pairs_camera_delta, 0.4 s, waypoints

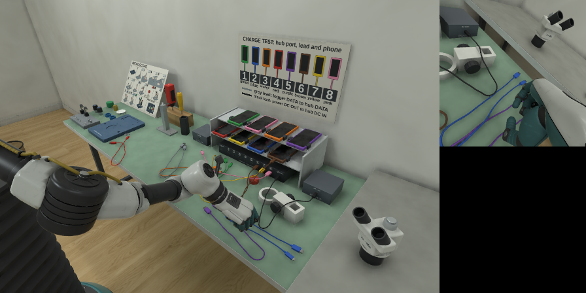R 67 234 809, 10 75 65, 94 15 -32, 8, tips 17 31 106, 18 64 108, 6 43 74, -10 41 66, -21 39 60. Base. Camera 1442, -4 -85 -52

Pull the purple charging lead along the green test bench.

position x=-27 y=-24 z=+48 rotation rx=+0.0 ry=-25.6 rz=-15.4 thumb thumb_x=+0 thumb_y=+0 thumb_z=+0 middle middle_x=+0 middle_y=+0 middle_z=+0 little little_x=+0 little_y=+0 little_z=+0 | base forward=+0 left=+0 turn_left=+0.0
